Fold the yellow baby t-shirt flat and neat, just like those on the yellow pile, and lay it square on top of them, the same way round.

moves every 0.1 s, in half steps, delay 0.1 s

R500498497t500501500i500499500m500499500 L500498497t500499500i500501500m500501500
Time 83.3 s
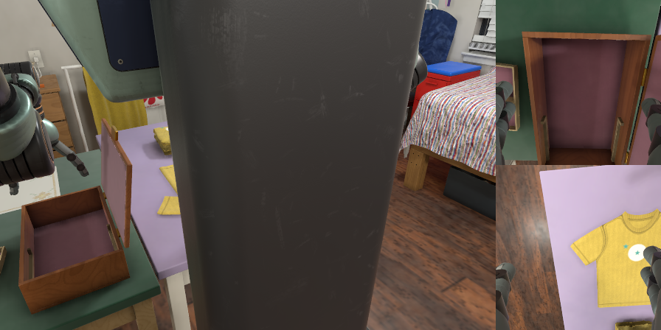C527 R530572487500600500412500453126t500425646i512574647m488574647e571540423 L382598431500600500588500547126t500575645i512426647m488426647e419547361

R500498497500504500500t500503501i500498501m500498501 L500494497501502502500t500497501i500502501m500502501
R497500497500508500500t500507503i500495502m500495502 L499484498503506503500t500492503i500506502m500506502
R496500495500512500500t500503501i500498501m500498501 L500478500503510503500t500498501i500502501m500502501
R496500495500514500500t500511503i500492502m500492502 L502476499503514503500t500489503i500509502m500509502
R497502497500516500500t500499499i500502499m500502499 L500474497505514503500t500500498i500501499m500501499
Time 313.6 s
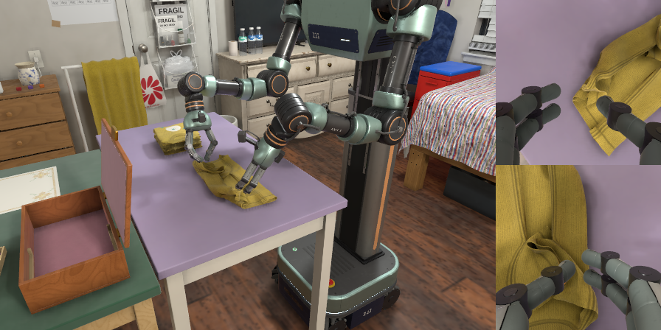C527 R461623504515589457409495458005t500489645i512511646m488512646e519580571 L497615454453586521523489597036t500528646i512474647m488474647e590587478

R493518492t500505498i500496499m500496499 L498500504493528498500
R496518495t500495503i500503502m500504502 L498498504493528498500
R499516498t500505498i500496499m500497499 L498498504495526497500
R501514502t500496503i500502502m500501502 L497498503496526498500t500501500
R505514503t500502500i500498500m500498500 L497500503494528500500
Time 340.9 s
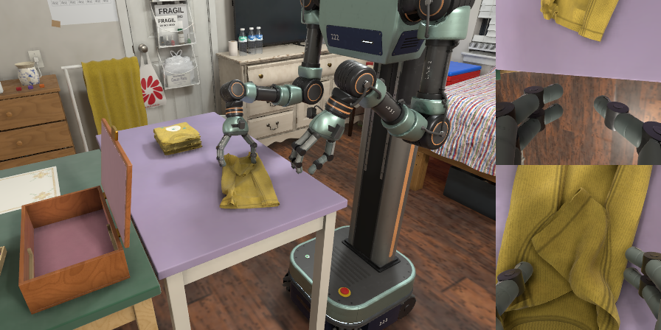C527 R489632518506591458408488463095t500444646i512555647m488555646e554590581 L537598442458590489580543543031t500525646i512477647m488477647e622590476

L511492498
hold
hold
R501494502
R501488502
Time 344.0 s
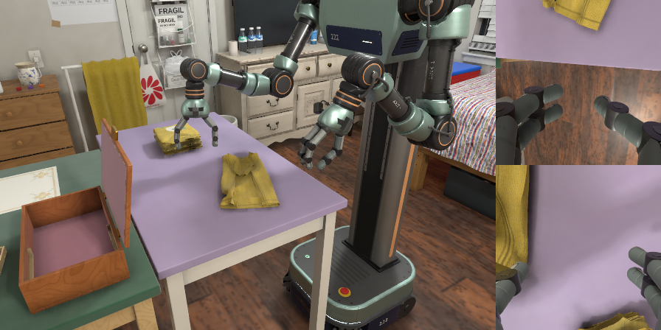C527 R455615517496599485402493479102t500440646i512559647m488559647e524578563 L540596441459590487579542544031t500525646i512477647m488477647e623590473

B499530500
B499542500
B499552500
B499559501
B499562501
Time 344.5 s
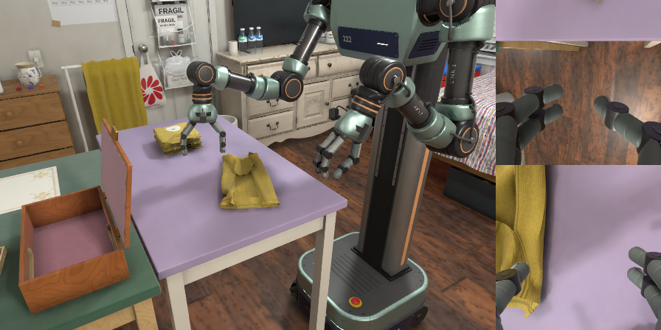C527 R466615499496599485402493479102t500440646i512559647m488559647e537578543 L550596423459590487579542544031t500525646i512477647m488477647e636590453

B499562500
B499562500
B498557500
B499552500
B499544500
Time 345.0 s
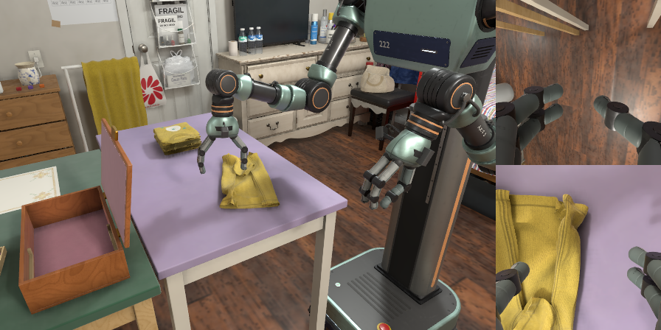C527 R483615470496599485402493479102t500440646i512559647m488559647e553578515 L568596394459590488579542544031t500525646i512477647m488477647e652590425

B499533500
B499522500
B500509500
hold
hold
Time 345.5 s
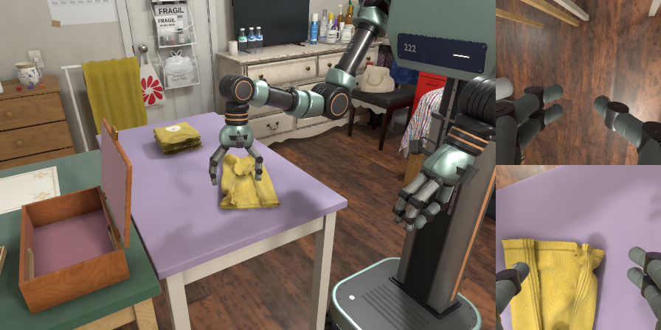C527 R490615458496599486402493479102t500440646i512559647m488559647e558578506 L575596383459590488579542544031t500525646i512477647m488477647e657590417

hold
hold
hold
hold
hold
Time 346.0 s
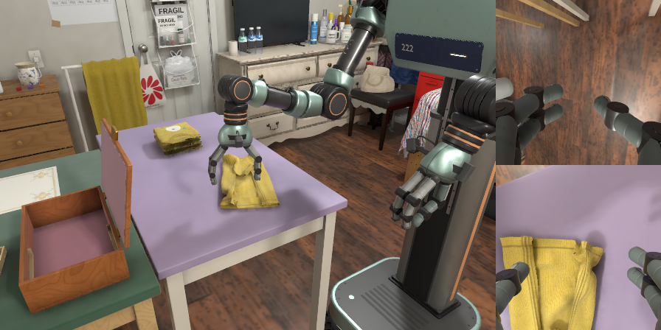C527 R490615459496599485402493479102t500440646i512559647m488559647e558578506 L574596383459590488579542544031t500525646i512477647m488477647e657590416

hold
R501502502501500502500m500499500
R503508503502500506500i500501500m500499500
R503512503504502507500t500505500i500498500m500497500
R502514506504502507500t500503500
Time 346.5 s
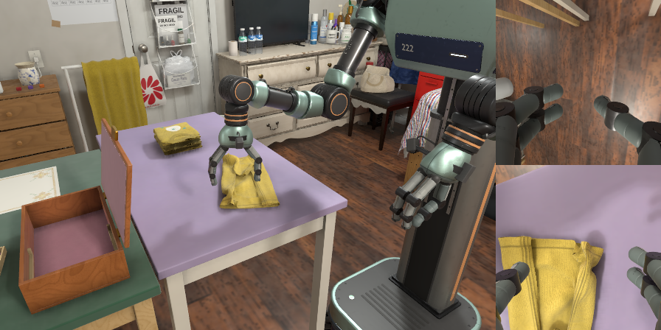C527 R490616459494599486403491479102t500440646i512559647m488559647e560579506 L574596383459590487579542544031t500525646i512477647m488477647e657590416

R501514504505502509500t500505500i500497500m500496500
R503516503505502509500t500512501i500491501m500490501
R504520502505502512500t500500499i500499500m500498500
R503520503505502512500t500507500i500493500m500492500
R503520503506504510500t500496499i500500499m500502499
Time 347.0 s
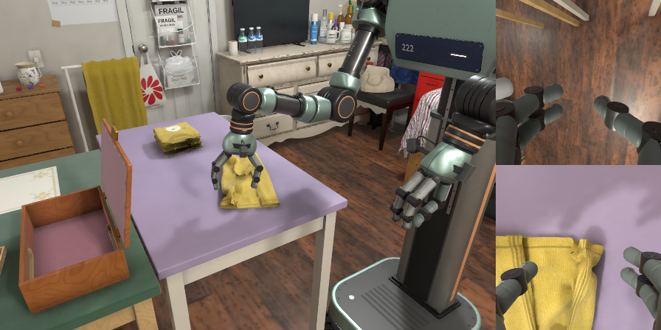C527 R490621460485598491403483481087t500448646i512553647m488552647e566581505 L574596384459590487579542544031t500525646i512477647m488477647e657590416

R503520503506502510500t500502500i500497500m500497500
R505520503505502509500t500497500i500502500m500503500
R505520503502502506500i500501500
R504518502
R503516503
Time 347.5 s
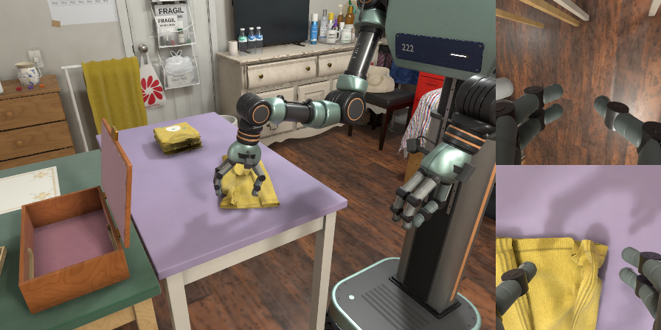C527 R490627460477597496404477482088t500447646i512552647m488552647e571583504 L574596383459590487579542544031t500525646i512477647m488477647e657590416

R503516503
R504514502
R503510500
R503508500t500502500i500498500m500498500
R504504502t500506500i500497500m500497500
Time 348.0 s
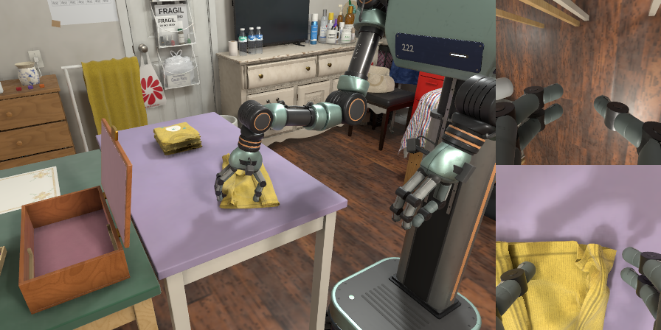C527 R491631460477597496404477482089t500447646i512552647m488552647e572583504 L574596384459590487579542544031t500525646i512477647m488477647e657590416

R507500502500500503500t500504500i500498500
R507500502t500504500i500497500m500497500
R507500502t500512499i500491500m500491500
R507500502500500503500t500501500i500496500m500496500
R507500502t500501500i500496500m500495500
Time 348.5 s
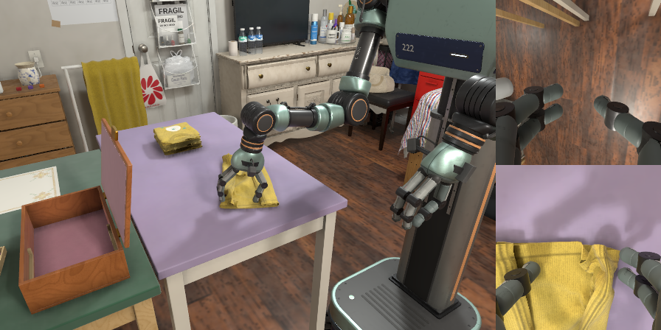C527 R492632461476597496405476482073t500456646i512546647m488546647e574584505 L574596384459590487579542544031t500525646i512477647m488477647e657590416

R507498502t500498500i500498500
R508500503498500501500i500495500m500496500
R507500502t500501500
R507500502t500504500i500495500m500495500
R508502503t500505500i500496500m500496500
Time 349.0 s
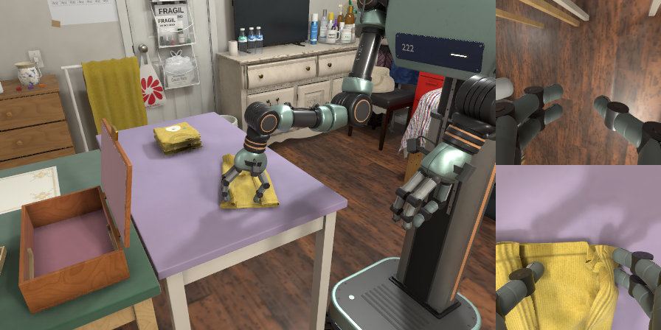C527 R494632461475597495405474482068t500456646i512541647m488542647e576584505 L574596384459590487579542544031t500525646i512477647m488477647e657590416

Rt500505500i500495500m500495500
R505502503t500505500i500495500m500495500
R505502503500500497500t500508499i500494499m500494499
R504502502502500496500t500519496i500485497m500485497
R501502502502500493500t500529491i500477494m500477494
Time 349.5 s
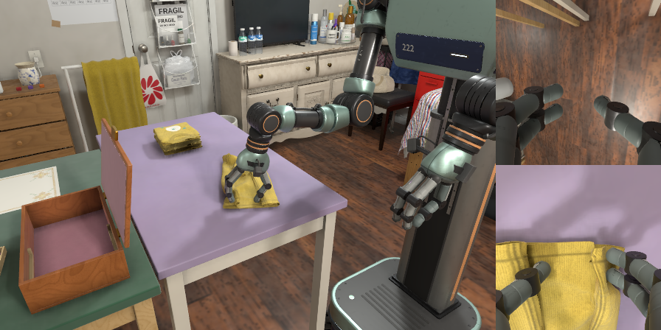C527 R496633461477597495405476482052t500465645i512534647m488534646e576585505 L574596383459590487579542544031t500525646i512477647m488477647e657590416

R503502500502500490500t500526492i500478495m500478495
R504502502502500487500t500515495i500486497m500486497
R501502502502500487500t500500501i500499501m500498501
R500500503501500489500t500485506i500511504m500511504
R501500502501500492500t500477508i500518505m500517505
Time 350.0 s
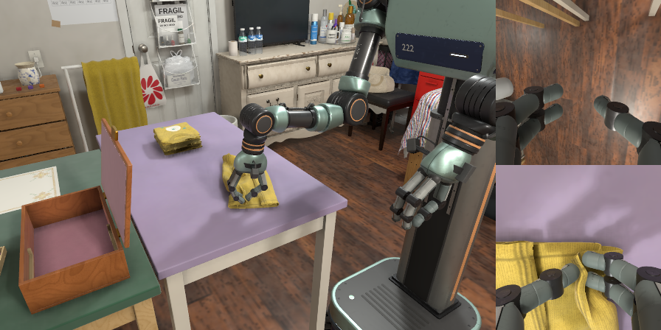C527 R496634461487599498403487481006t500491638i512513642m488513642e571583505 L574596383459590487579542544031t500525646i512477647m488477647e657590416

R500500500502500493500t500480506m500516504
hold
hold
Rt500497500i500502500m500502500
R503498503
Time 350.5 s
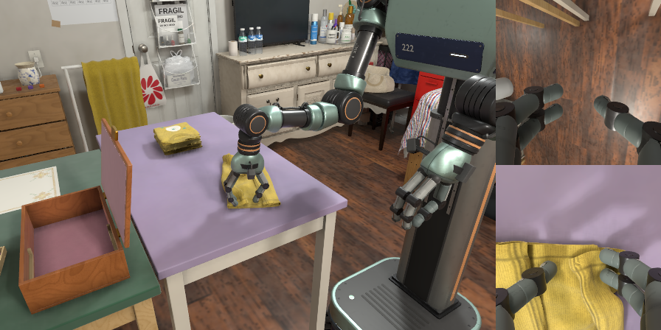C527 R496634461491600499402491481044t500469645i512530647m488530647e569582504 L574596383459590487579542544031t500525646i512477647m488477647e657590416

Rt500498500
hold
hold
R501492502
R501486502t500498501i500501500
R500484500t500499500
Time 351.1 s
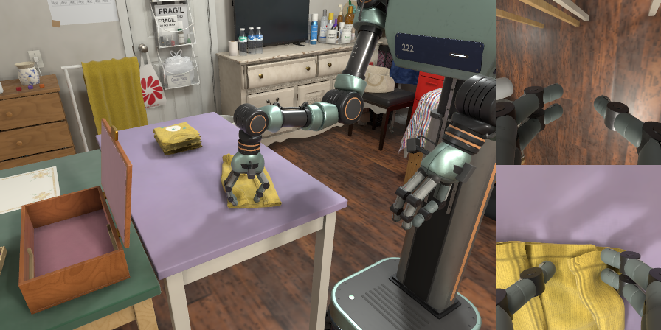C527 R496633462491600499402491481046t500467645i512530647m488531647e569582504 L574596383459590487579542544031t500525646i512477647m488477647e657590416

R500482500m500501500
R501482502t500501500
R503484500
R501484502499508498500
R501484502499516498500
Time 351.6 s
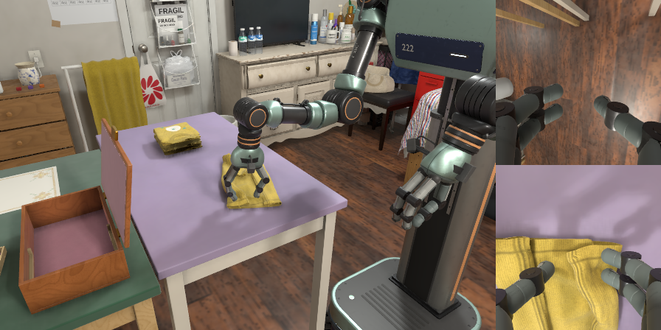C527 R496629461491600498402491482047t500467646i512531647m488531647e568582504 L574596384459590487579542544031t500525646i512477647m488477647e657590416

R501484504499522498500
R501482504500528497500
R502480506499530496500
R502480506499530496500t500501500m500499500
R502482509499530496500
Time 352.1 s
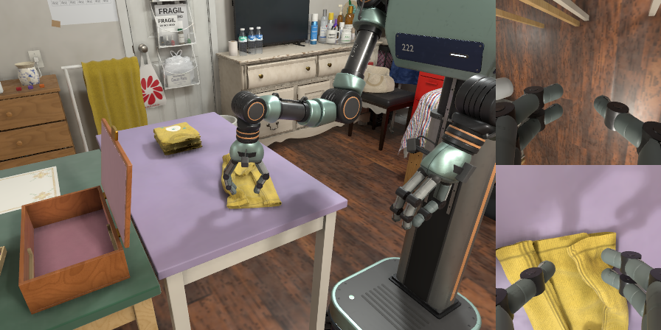C527 R496625462494600499400494506047t500467646i512531647m488532647e567581503 L574596383459590487579542544031t500525646i512477647m488477647e657590416

R502482509500530497500
R504482507500530497500
R504484507499530496500t500501500i500499500m500499500
R505486509499530496500
R505486509499530496500
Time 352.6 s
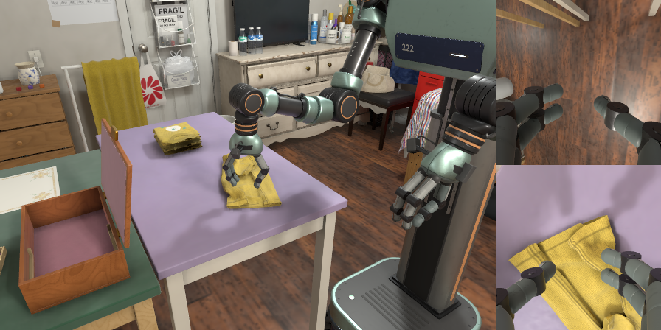C527 R497621464497600500406497534045t500468646i512531647m488531647e565580504 L574596383459590487579542544031t500525646i512477647m488477647e657590416

R504488507500530497500
R504492505500530497500i500499500
R505496503499530498500
R505496503499530498500
R505496503499530498500
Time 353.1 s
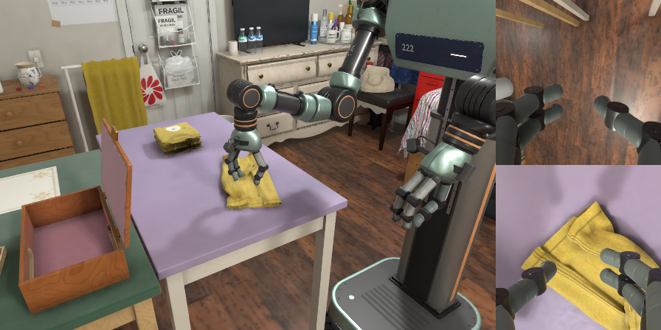C527 R498619465500600500420500560044t500469646i512530647m488530647e564580505 L574596383459590487579542544031t500525646i512477647m488477647e657590416

R504496505500530500500t500502500i500499500m500499500
R505498506500530500500t500501500
R507498505500530500500t500502500
R505498503500530500500t500501500m500499500
R505498503500530500500
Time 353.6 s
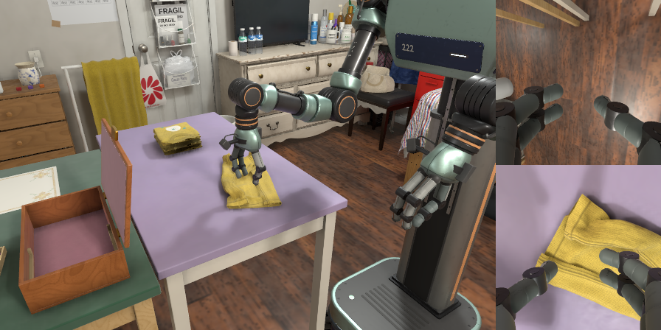C527 R499618466500600500440500580042t500470646i512529647m488529647e565581505 L574596384459590487579542544031t500525646i512477647m488477647e657590416

R505498503500530500500
R505498503500530500500i500499500m500499500
R505498503500530500500
R505498503500530500500
R505498503500530500500
